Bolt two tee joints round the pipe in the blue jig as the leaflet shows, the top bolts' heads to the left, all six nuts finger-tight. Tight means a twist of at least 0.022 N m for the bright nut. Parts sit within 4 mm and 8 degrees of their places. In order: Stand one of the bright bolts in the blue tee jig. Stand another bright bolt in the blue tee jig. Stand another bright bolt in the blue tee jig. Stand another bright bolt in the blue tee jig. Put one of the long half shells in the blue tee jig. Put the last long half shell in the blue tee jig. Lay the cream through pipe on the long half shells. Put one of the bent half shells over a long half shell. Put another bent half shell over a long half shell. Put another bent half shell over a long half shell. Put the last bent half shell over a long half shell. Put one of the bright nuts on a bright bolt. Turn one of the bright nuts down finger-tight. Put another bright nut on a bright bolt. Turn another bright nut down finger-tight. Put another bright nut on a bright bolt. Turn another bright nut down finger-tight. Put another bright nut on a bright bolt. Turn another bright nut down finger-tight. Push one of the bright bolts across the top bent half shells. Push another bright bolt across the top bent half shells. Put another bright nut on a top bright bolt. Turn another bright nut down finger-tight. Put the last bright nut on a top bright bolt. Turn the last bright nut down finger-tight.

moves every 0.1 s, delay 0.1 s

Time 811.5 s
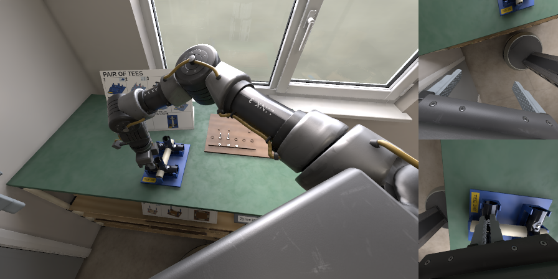C550 R445650338500600500484500599010e499551338 L397585286500600500582500442110e365502235

R501500503500564499500
R501500502500552500500
R501500501500528500500
hold
hold
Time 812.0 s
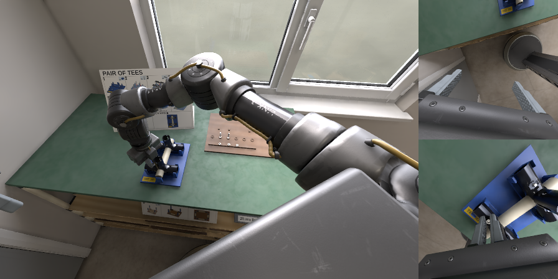C550 R445648339500600500558500581009e502556339 L397584286500600500582500442110e365502234

hold
R500500500500493500505
R500500499500483500500
R499500498500464500500
R499499498500447500500
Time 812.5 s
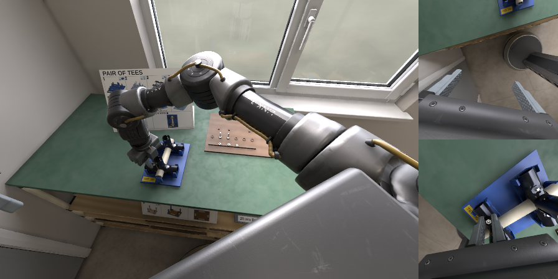C550 R445649339500600500551500586014e501555339 L397584286500600500582500442110e365502234

R500499497500438500500
R500500497500441500495
R500501498500467500500
R500500500500500500500
R500500502500532501500
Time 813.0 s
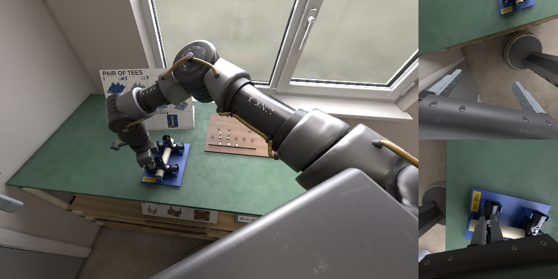C550 R445649338500600500469500595010e499549337 L397584286500600500582500442110e365502234

R500500503500552501497
R501500503500562500500
R501500503500559500505
R501500501500533500500
R501500500500501500500
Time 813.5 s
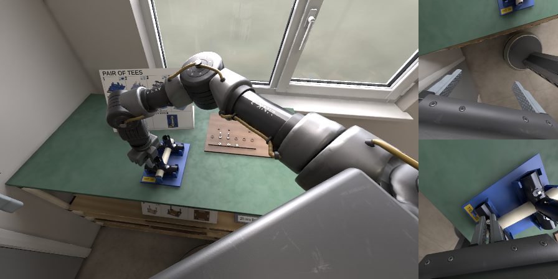C550 R445649339500600500552500585014e501556339 L397584286500600500582500442110e365502234

R500499498500468500500
R499499497500447500500e494483496
R500500497500437500500
R500500497500441500495
R501501499500468500500
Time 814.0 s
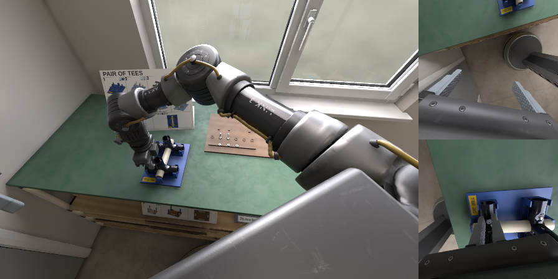C550 R445649338500600500486500599014e500552338 L397585286500600500582500442110e365502234

R501500500500500500500
R500500502500532500500
R500500502500552500500
R501500503500563500497
R501500503500559500505
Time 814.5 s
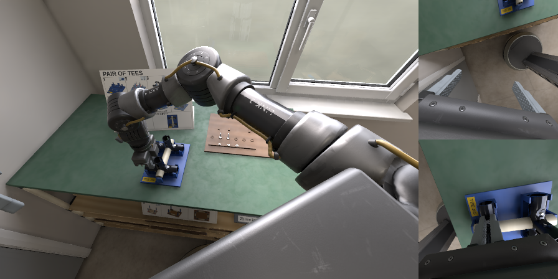C550 R445649339500600500505500600010e500553338 L397585286500600500582500442110e365502234

R501500502500532500500
R500500500500501500500
R499499498500468500500
R499499497500448500500
R500500497500438500500
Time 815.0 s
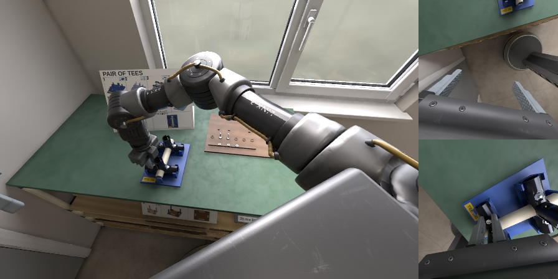C550 R445649339500600500529500596015e501555339 L397585286500600500582500442110e365502234

R501500497500441500494
R501500498
R500500500500499500500
R500500502500532500500
R500500503500553500500
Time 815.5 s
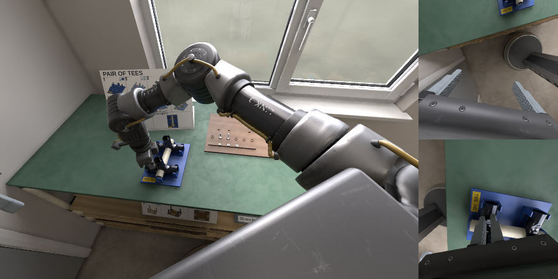C550 R445649338500600500477500597010e499551338 L397585286500600500582500442110e365502234

R501500503500562500500
R501500502500559500505
R501500501500533500500
R500500500500500500500
R500500499500468500500e496488498
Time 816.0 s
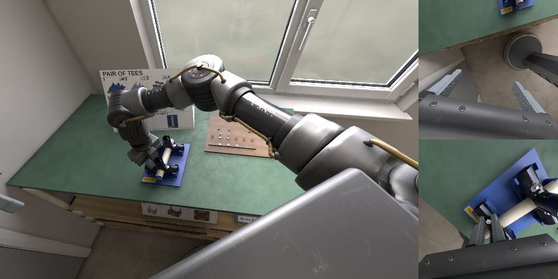C550 R445649339500600500554500584015e501557339 L397585286500600500582500442110e365502234

R499499497500448500500
R500499497501437500500
R500500497500441500494
R501501499500467500500
R500500500500499500500
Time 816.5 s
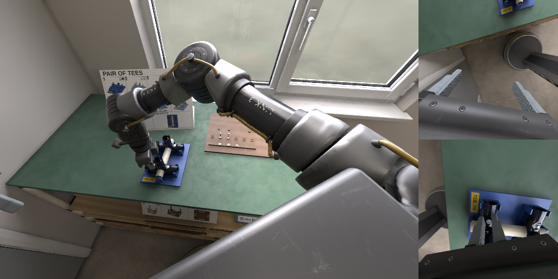C550 R445649338500600500470500595015e499550338 L397585286500600500582500442110e365502234

R500500501500532500500
R500500502500552500500
R501500503500562500500
R501500503500559500504
R501500502500533500500
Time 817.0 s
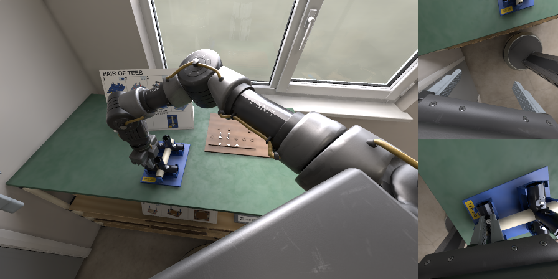C550 R445649339500600500527500596011e500554339 L397585286500600500582500442110e365502234

R500500500500501500500
R500499498500468500500
R499499497500448500500
R500500497500438500500
R500500497500441500494
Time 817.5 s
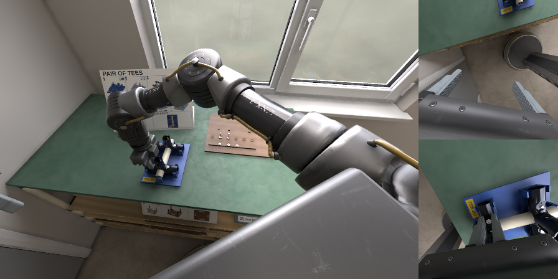C550 R445649339500600500508500600015e500554339 L397585286500600500582500442110e365502234

hold
R500500500500500501500
R500500502500532501500
R501500503500552500500
R501500503500562500500
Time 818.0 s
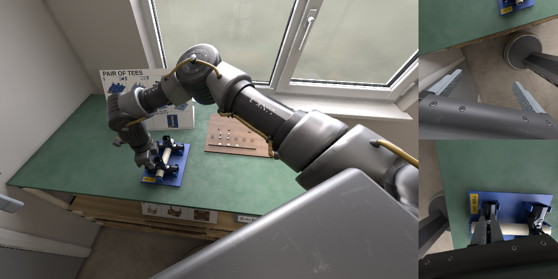C550 R445649338500600500495500600010e500551338 L397585286500600500582500442110e365502234

R501500502500559500504
R501500501500533500500
R500500500500501500500
R500499499500469500500e496487498
R499499497500448500500
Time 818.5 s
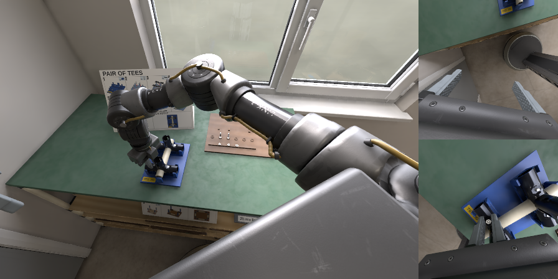C550 R445649339500600500546500589014e501557339 L397585286500600500582500442110e365502234

R500499497500437500500
R500501497500441500495
hold
R500500500500499500500
R500500501500532500500
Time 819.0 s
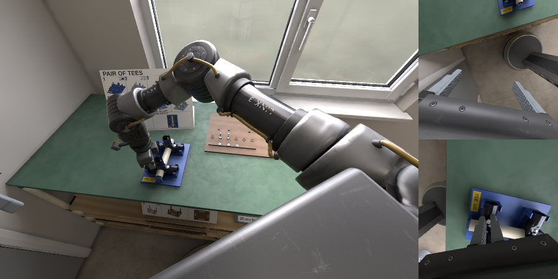C550 R445649338500600500468500595010e499549338 L397585286500600500582500442110e365502234

R500500502500553500497
R501500503500562500500
R501500503500559500505
hold
R501500500500501500500
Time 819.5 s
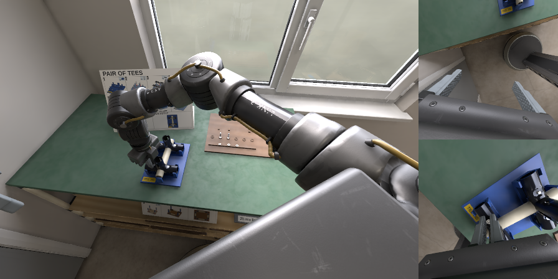C550 R445649339500600500552500585010e501556339 L397585286500600500582500442110e365502234

R500499498500468500500
R499499497500447500500
R500500497500438500500
R500500497500441500495
R501500498500467500500
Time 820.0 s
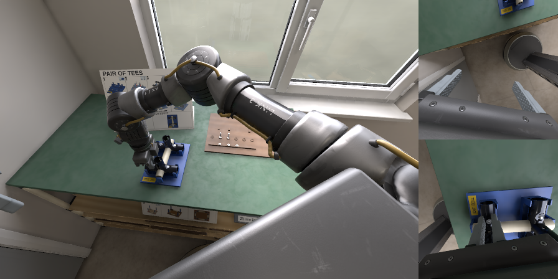C550 R445649338500600500487500599014e500552338 L397585286500600500582500442110e365502234

R500500500500495500500
R500500501500507500497
hold
hold
hold
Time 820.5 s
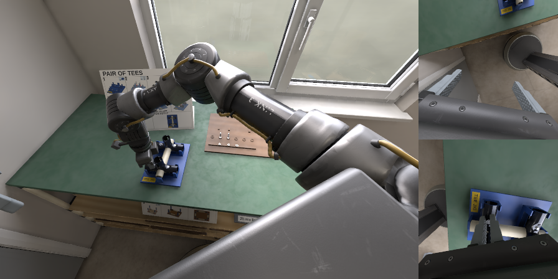C550 R445649338500600500474500596009e499551338 L397585286500600500582500442110e365502234

hold
R500500501500525500500
R500500503500550501500
R501500503500564501500
R502500503500559500506
R501500501500532499500
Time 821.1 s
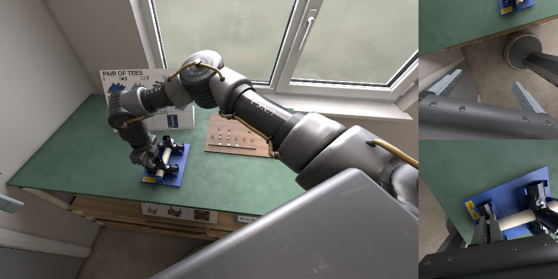C550 R445649339499600500538500593009e501555339 L397585286500600500582500442110e365502234

R500500500500500500500
R499499498501468500500
R500499498501448500500
R500500496500438500500e494481496
R500501497499442500494
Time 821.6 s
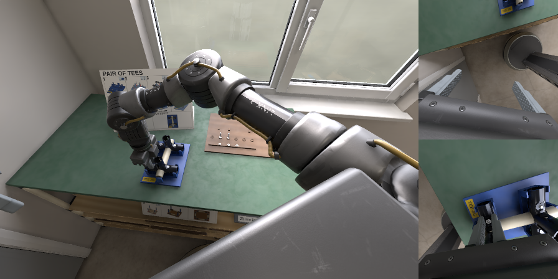C550 R445649339500600500508500600015e501554339 L397585286500600500582500442110e365502234

hold
R500500500500499500500
R500500501500532500500
R500500503500552500500
R501500503500563500500
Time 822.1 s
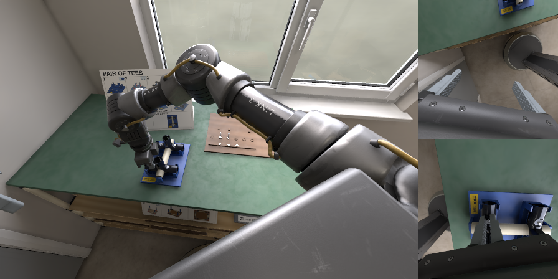C550 R445649338500600500495500600010e500551338 L397585286500600500582500442110e365502234

R501500502500559500505
R501500501500533500500
R500500500500500500500
R500499499500468500500
R500499498500448500500
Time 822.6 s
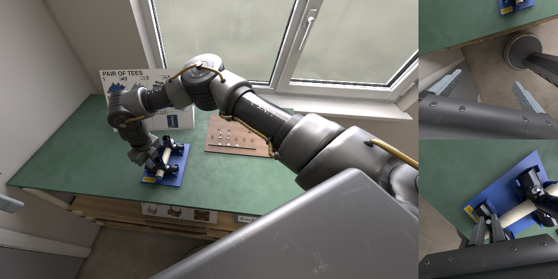C550 R445649339500600500551500586015e501557339 L397585286500600500582500442110e365502234

R500500497500438500500
R500500497500441500494
hold
R500500500500499500500
R500501501500532500500
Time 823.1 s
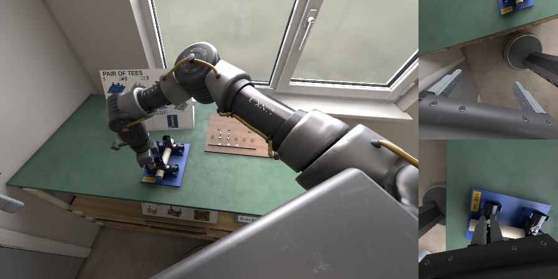C550 R445649338500600500468500595009e499550338 L397585286500600500582500442110e365502234

R500501503500552500500
R501500503500563500500
R502500503500560500505
R501500501500533500500
R500500500500501500500
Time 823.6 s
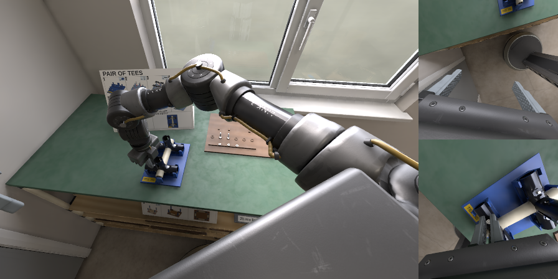C550 R445649339500600500552500585009e501557339 L397585286500600500582500442110e365502234

R499499498501468500500e496488497
R499499497501448500500
R500499497500438500500
R501500497499440500500
R501501498499461500500
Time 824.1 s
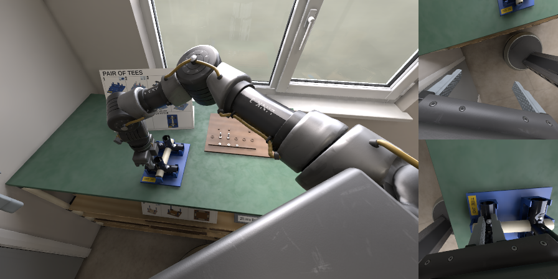C550 R445649339500600500497500600014e500552338 L397585286500600500582500442110e365502234

R500501499500483500500
R500500500
hold
hold
R500500500500500500493
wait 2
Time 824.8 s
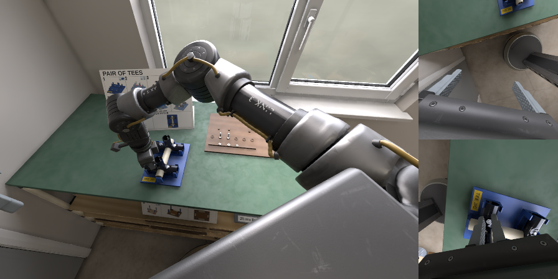C550 R445649338500600500462500593014e499550338 L397585286500600500582500442110e365502234

hold
hold
hold
R500500500500503500497
R500500500500506500500
R500500500500507500500
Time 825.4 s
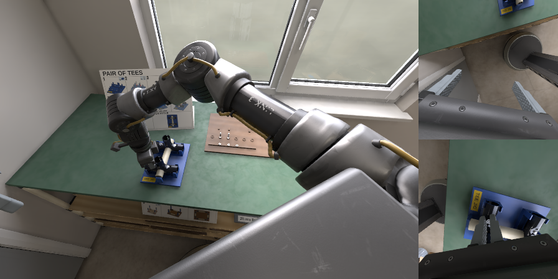C550 R445649338500600500465500594009e499550338 L397584286500600500582500442110e365502234

hold
hold
hold
R500500501500520500500
R500500502500537500500
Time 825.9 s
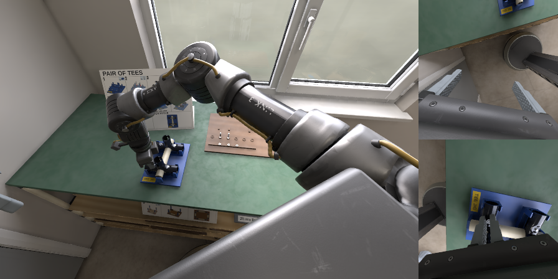C550 R445649338500600500471500596009e499550338 L397584286500600500582500442110e365502234

R500500502500532501500
hold
hold
hold
R501500500500516500500
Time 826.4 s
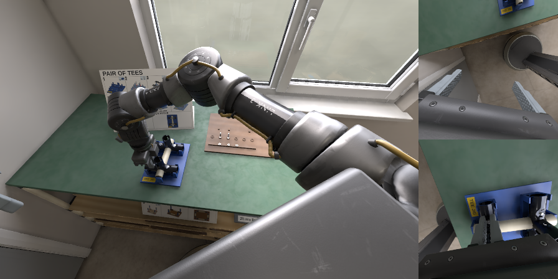C550 R445649339499600500506500600009e500553339 L397584286500600500582500442110e365502234

R501500501500533500500
R501500502500542500500
R501500502500540500500
R501500501500526500500
R500500500500511500500
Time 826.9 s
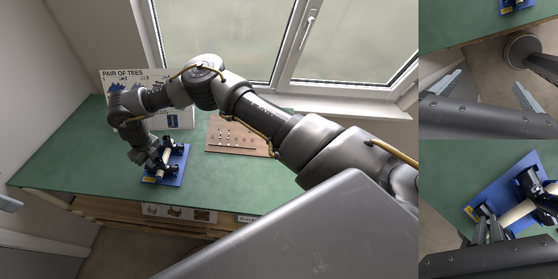C550 R445649339500600500552500585009e501557339 L397584286500600500582500442110e365502234

R500500500
hold
hold
R500500500500492500506
R500500499500482500500
R500499498500463500500
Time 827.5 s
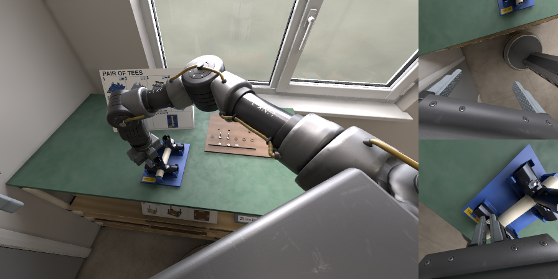C550 R445649339500600500558500581009e502557340 L397585286500600500582500442110e365502234

R500499498500447500500
R499500497500439500500
R500501497500442500500e494483495
R500500497500459500500
R501500499500480500492
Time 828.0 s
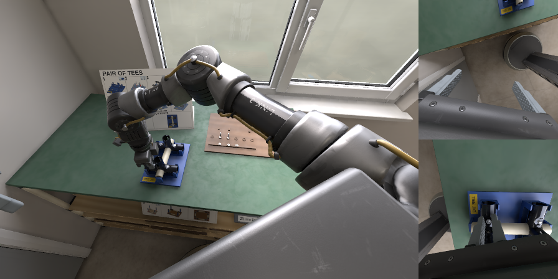C550 R445649338500600500478500598015e500551338 L397585286500600500582500442110e365502234

hold
R500500501500502500500
R500500501500506500500
R500500500500508500500
R500500500500506500500
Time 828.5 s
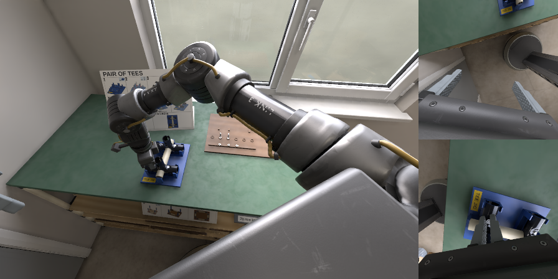C550 R445649338500600500463500593009e499550338 L397585286500600500582500442110e365502234

hold
hold
R500500501500521500500
R500500502500538500500
R500500502500532500500
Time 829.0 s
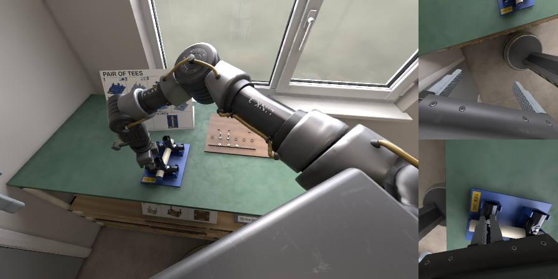C550 R445650338500600500477500597009e499551338 L397585286500600500582500442110e365502234

R500500501500514500500
hold
hold
R500500501500516500500
R501500501500533500500
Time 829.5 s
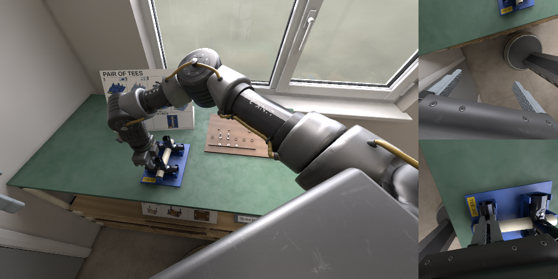C550 R445650339500600500506500600009e500554338 L397585286500600500582500442110e365502234

R501500502500542500500
R501500502500540500500
R501500501500526500500
R501500500500511500500
R500500500
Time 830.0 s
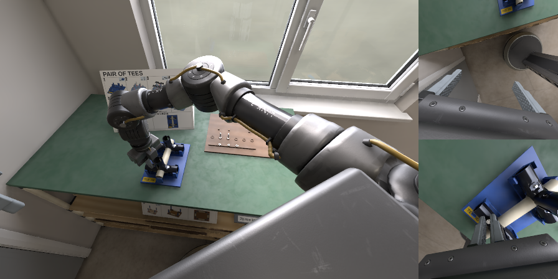C550 R445649339500600500559500581010e501558339 L397585286500600500582500442110e365502234

hold
hold
R500500500500500500510
R500500500500500500506
hold
hold
